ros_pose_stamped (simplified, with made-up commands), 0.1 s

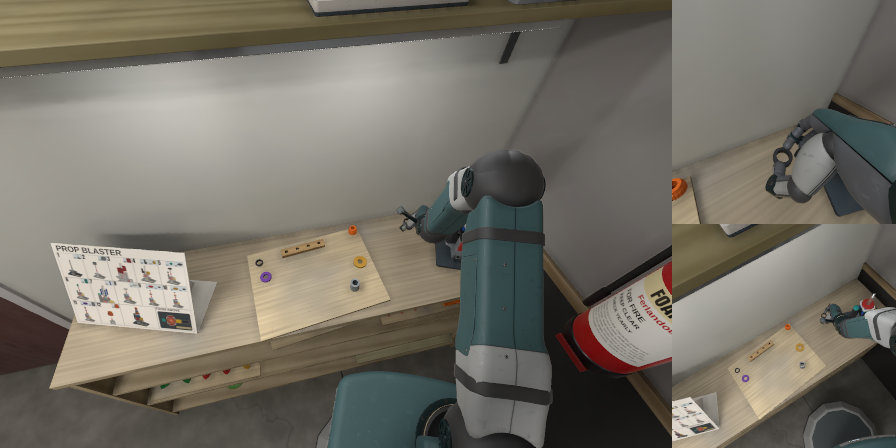R 675 69 155, 25 43 -87, 86 -51 -1, 12, tips 17 27 107, 18 65 108, 6 44 66. Base. Head 11 51. Camera 15 187 927, 61 12 -78, 19 -98 0
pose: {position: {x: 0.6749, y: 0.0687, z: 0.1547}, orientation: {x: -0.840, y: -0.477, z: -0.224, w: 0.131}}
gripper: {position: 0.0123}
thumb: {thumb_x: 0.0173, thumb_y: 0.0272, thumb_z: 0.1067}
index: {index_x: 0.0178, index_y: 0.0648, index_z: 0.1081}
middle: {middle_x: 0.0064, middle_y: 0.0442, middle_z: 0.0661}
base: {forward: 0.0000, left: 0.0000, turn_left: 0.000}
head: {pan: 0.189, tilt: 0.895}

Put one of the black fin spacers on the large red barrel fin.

pose: {position: {x: 0.6771, y: 0.0177, z: 0.1916}, orientation: {x: -0.860, y: -0.440, z: -0.230, w: 0.121}}
gripper: {position: 0.0000}
thumb: {thumb_x: 0.0172, thumb_y: 0.0299, thumb_z: 0.1052}
index: {index_x: 0.0185, index_y: 0.0598, index_z: 0.1059}
middle: {middle_x: 0.0063, middle_y: 0.0442, middle_z: 0.0640}
